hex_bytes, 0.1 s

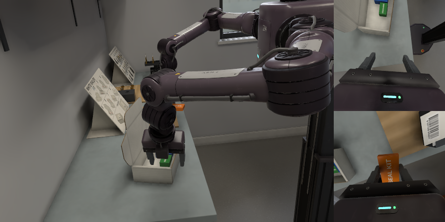R -17 482 1243, 0 100 0, 26 0 97, 53. L -37 445 695, 2 91 41, 99 5 -15, 80. Base. Camera 1476, -3 38 92, 100 8 0

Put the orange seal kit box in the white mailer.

7F97F57FA7F98028009FF7F58057FC8008008004647C491C7A2
